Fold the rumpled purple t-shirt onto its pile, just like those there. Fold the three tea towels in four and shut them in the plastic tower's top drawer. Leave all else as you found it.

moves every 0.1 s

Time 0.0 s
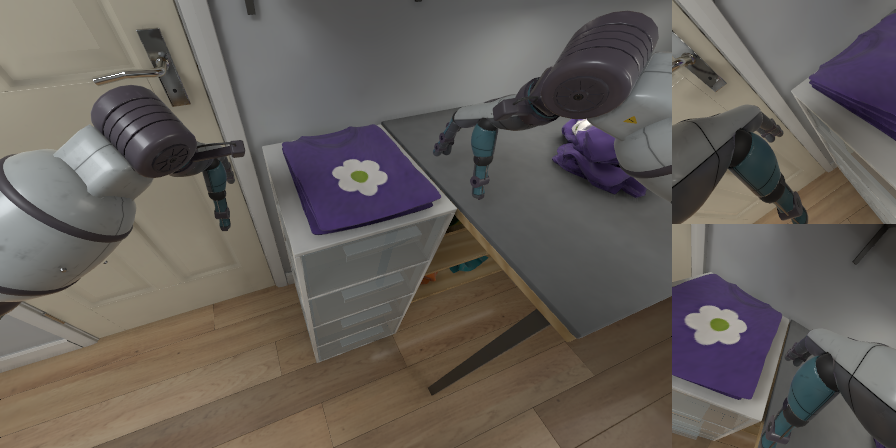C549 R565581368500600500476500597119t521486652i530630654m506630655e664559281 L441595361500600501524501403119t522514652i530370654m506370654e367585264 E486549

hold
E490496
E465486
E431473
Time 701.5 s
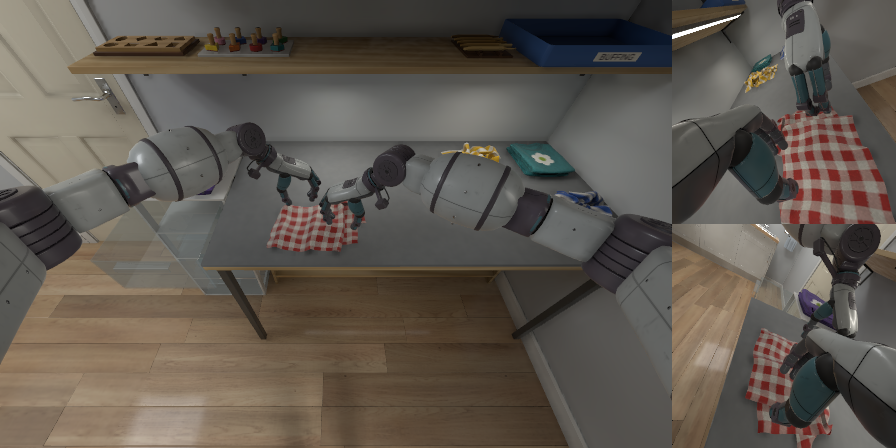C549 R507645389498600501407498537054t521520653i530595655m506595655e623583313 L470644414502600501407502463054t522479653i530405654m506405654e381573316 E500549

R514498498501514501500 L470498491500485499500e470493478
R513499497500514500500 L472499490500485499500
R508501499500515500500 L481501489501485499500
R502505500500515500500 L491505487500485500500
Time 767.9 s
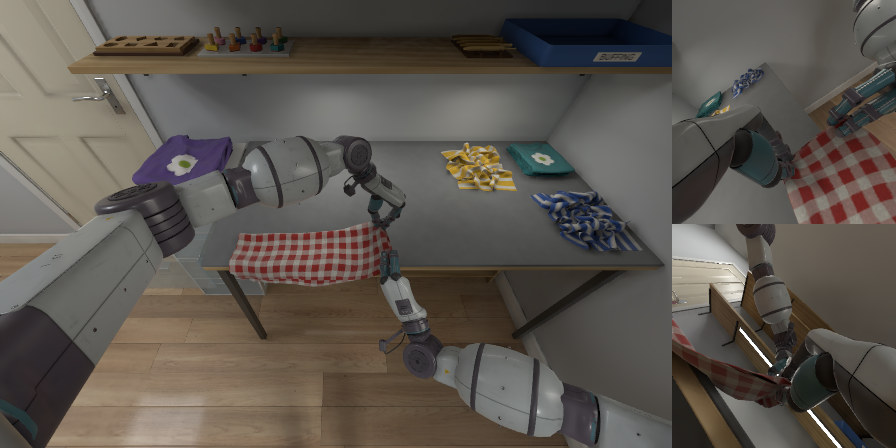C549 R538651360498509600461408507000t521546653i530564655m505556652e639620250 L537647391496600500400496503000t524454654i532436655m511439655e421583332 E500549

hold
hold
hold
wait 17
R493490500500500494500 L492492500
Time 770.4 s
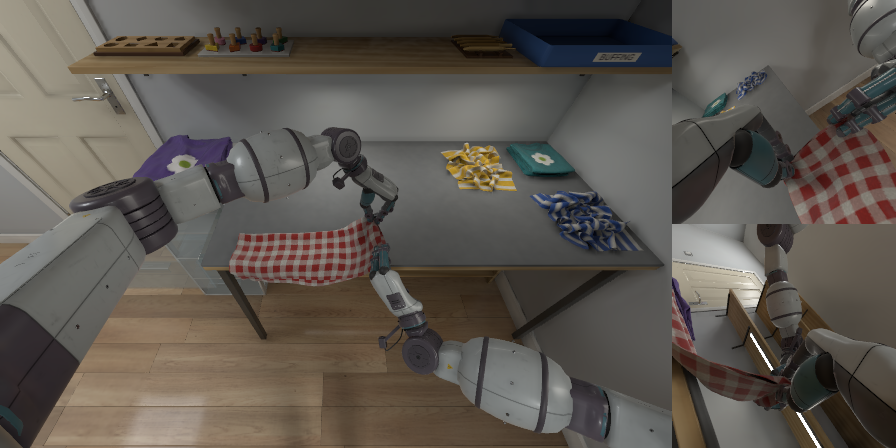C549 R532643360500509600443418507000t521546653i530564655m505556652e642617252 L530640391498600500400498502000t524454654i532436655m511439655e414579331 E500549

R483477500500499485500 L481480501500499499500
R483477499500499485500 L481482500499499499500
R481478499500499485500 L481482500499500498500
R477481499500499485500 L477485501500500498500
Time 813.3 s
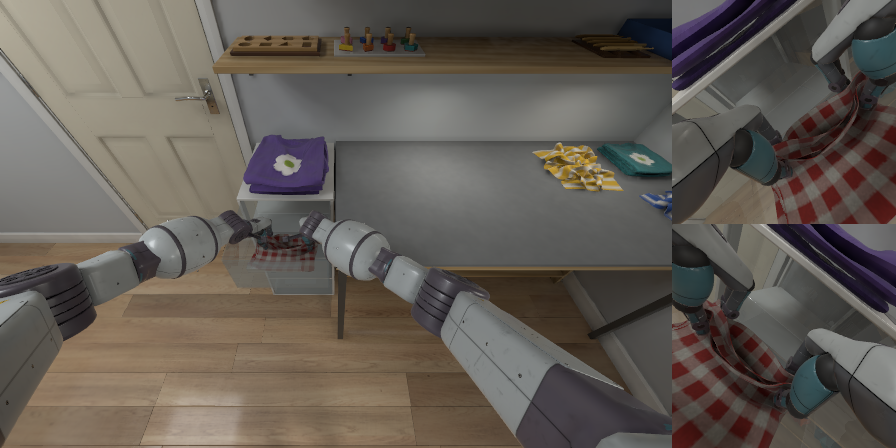C549 R475710417500600500480500598000t522540653i530559654m504558654e557620312 L431709418500600500480500402000t521454654i531434656m503437655e382600301 E500549

Rt502522493i499487494m501495497 L500500500t503471489i498519492m503509495
Rt501519494i499488495 Lt502477492i498515494m503507496
Rt501517495i499489496m501496498
Lm501508496
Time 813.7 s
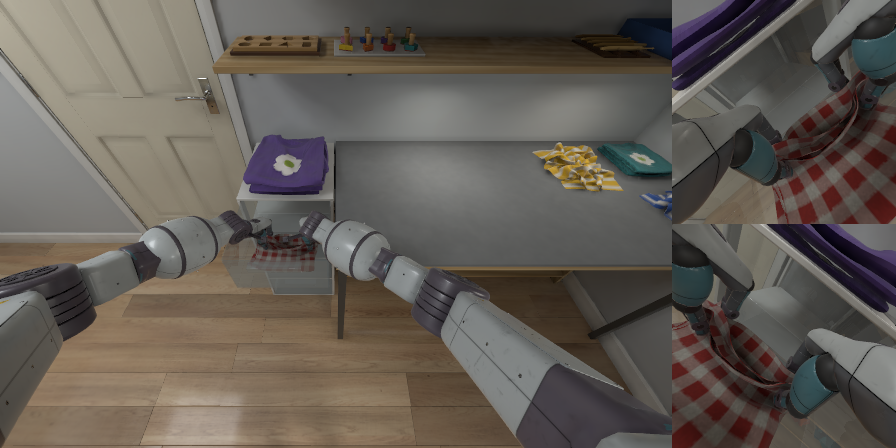C549 R475710417500600500480500598000t522539653i530559654m506559654e557620312 L431709417500600500480500402000t521454654i531434656m506436655e382600301 E500549

hold
hold
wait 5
R500500501501500500500t501515495i500494497m501500498 L500500501501500500500t502481493i499512495m500505497
R500500502502500500500t500504498i501511502m500512500 L500500502502500499500t501497497i499498499m500493499
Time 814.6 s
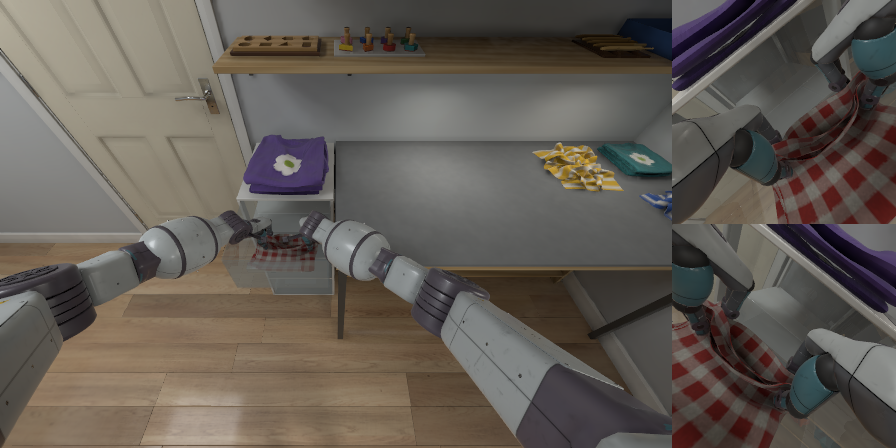C549 R475710418500600501480499598000t522539653i529560654m506559654e557620312 L431709418500600500480500402000t521454654i531434656m506436655e382600301 E500549

R500501503503500500500t500493500i501521502m500527503 L500501503503500499500t500512499i499483500m500482500
R501501503503500501500t499488501i500525501m500520501 L499501503503500500500t500517499i499480499m500485499
R500501503503500501500t499488501i500519499m500516500 L500501503503500500500t500518500i500481499m500484500
R500500503503500501500i500509499 L501501503503500499500t500509500i500492499
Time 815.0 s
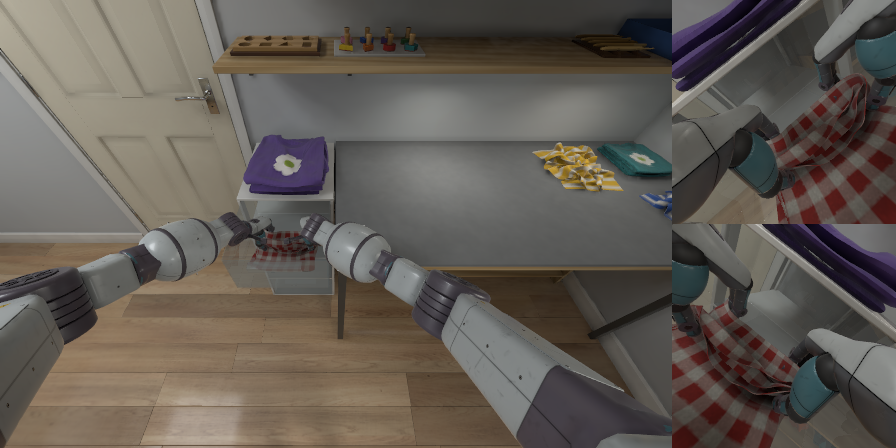C549 R475710419499600505480495598033t521531653i530585655m506583655e558621311 L431709419501600505480505402032t521469653i530415655m506418654e382602300 E500549

R499500503503500500500t500498500 L501501502503500499500t500503500m500495500
R500500503503500500500m500501500 L500501502
R500500503 L500500503503500499500
R501501503502500501500 L500500504503500499500
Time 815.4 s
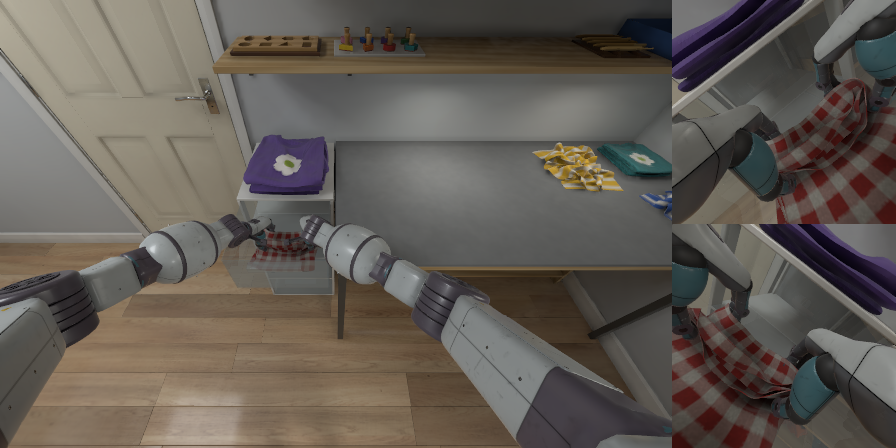C549 R475710420499600508480492598039t521529653i530588655m506587655e557621311 L431709421502600508480509402039t521472653i530412654m506413654e383603299 E500549

R500501503503500501500 L500501502503500500500
R500501502503500501500 L501501503503500500500
R500500502503500501500 L500501503503500499500
R500501502503500500500
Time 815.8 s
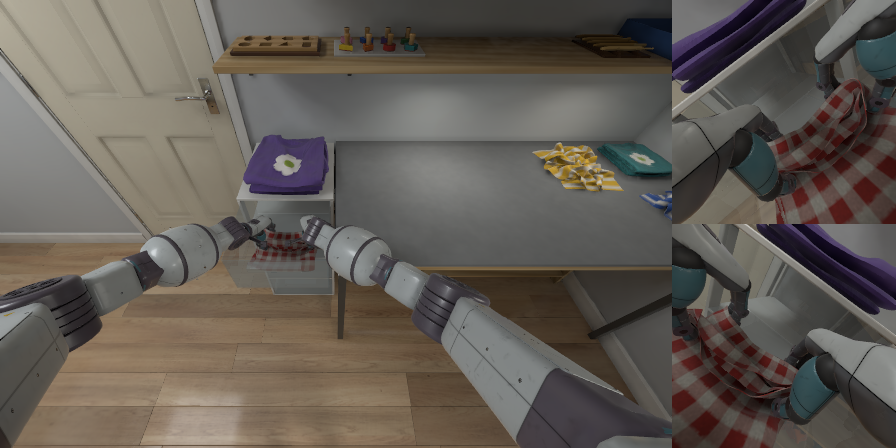C549 R475710422497599512480487597039t521529653i530588655m506587655e558622310 L431709422503599512480513403039t521472653i530412654m506413654e383605298 E500549

L499501501501500500500
hold
R500500500
hold
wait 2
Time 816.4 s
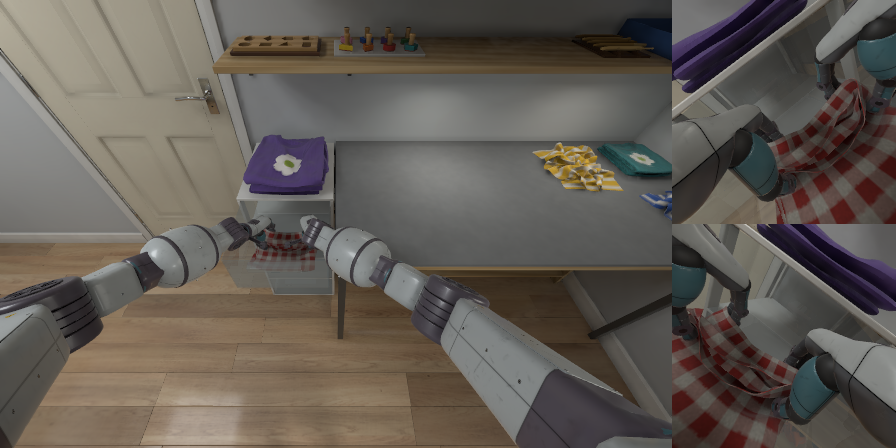C549 R475710422497599514480486597039t521529653i530588655m506587655e557623310 L431710422503599513480514403039t521472653i530412654m506413654e383605297 E500549

R499500506500501500500 L500499506
R498499511500502500500 L500499511501500500500
R497498514500503500500 L501499514
R498500513500503500500 L500501512
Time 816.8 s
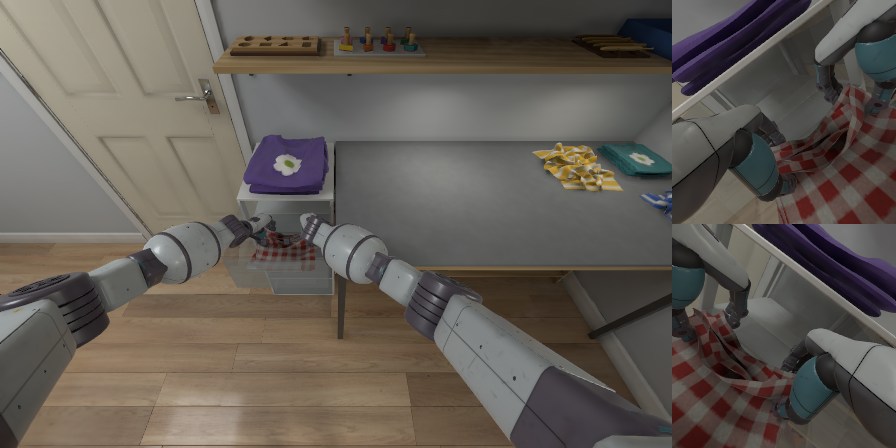C549 R475710426498599513483486598039t521529653i530588655m506587655e553621311 L431709426503599514480514403039t521472653i530412654m506413654e386605300 E500549

R497499513500503500500 L500499513
R498498512 L499498512501499500500
R498499507501501500500 L500499507
L501501502500500500500
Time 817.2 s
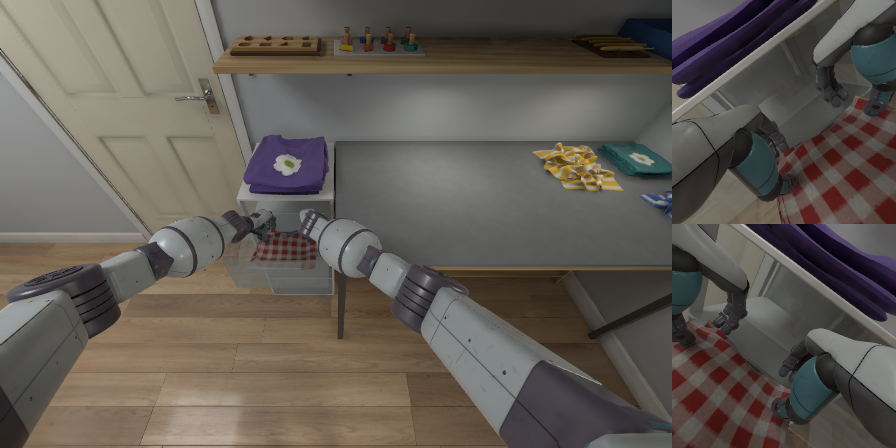C549 R474710430498599514486486598039t521529653i530588655m506587655e547618313 L431709430503599515481515403039t521472653i530412654m506413654e389604303 E500549

R500500500
L500499500
hold
hold
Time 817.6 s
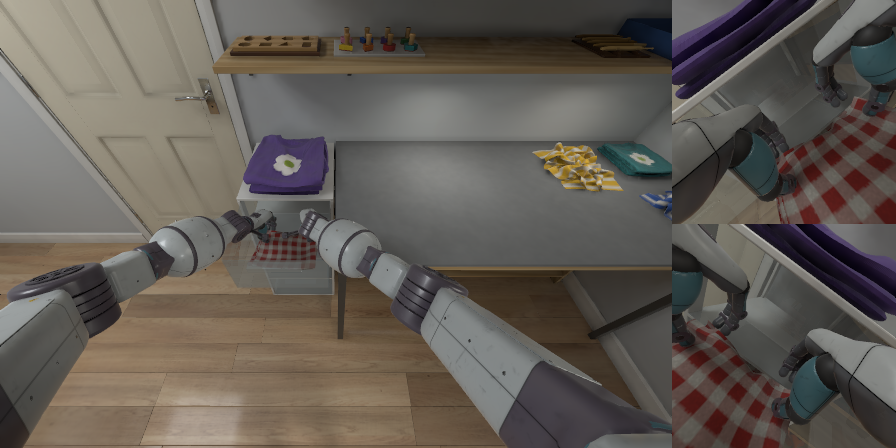C549 R474710430498599514486486598039t521529653i530588655m506587655e547618313 L431709431503599515481515403039t521472653i530412654m506413654e389604304 E500549

hold
R500493498 L500494498e494495499
R500487496e514500501 L500487496
R500483495e516499501 L500482495
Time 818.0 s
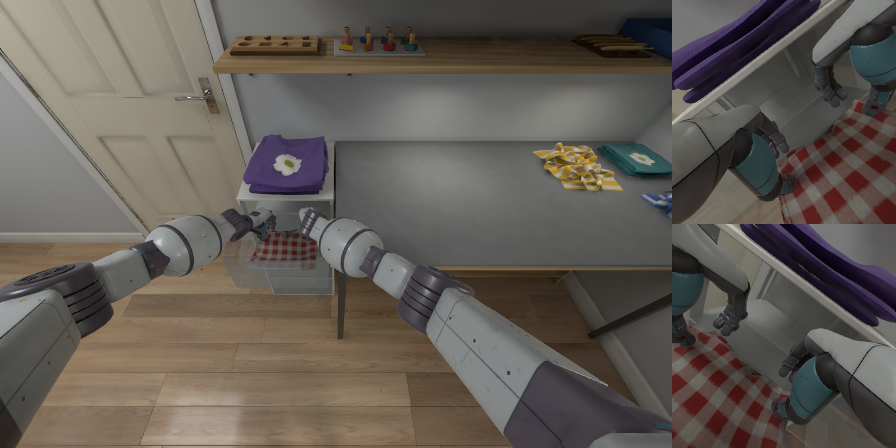C549 R474706430498599515486485598039t521529653i530588655m506587655e550619313 L431705429503599515481515403039t521472653i530412654m506413654e387603303 E500549

R501484493e516501500 L500484493
R501483489 L499483490
R502481486499499500500 L498481487
R501479485 L498478485
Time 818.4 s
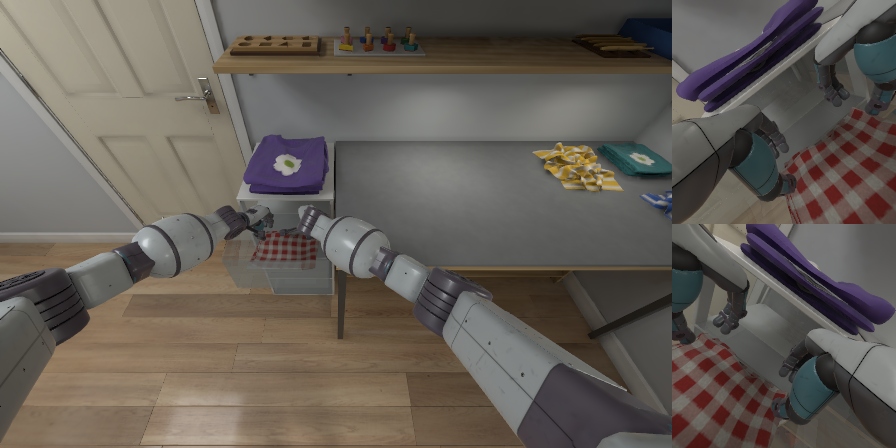C549 R474698425498599514485486598039t521529653i530588655m506587655e558620312 L431698425503599515481515403039t521472653i530412654m506413654e380601298 E500549

R501479485500499500500 L499478484
R501480484500498500500 L499479485
R501479485 L499480485
R502479485500499500500e520499499 L498480485
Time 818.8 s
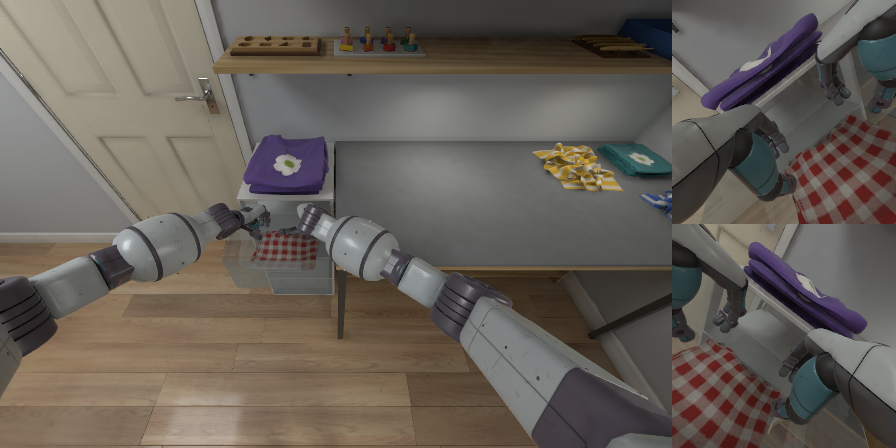C549 R475689418497599515483485597039t521529653i530588655m506587655e567622310 L430689418503599515481515403039t521472653i530412654m506413654e371598292 E500549

R501479485500499500500 L498479485
R502477487499499500500 L499477487
R501475489498499500500 L498475489498500500500e485483495
R501474490498499499500 L498474490e486481497
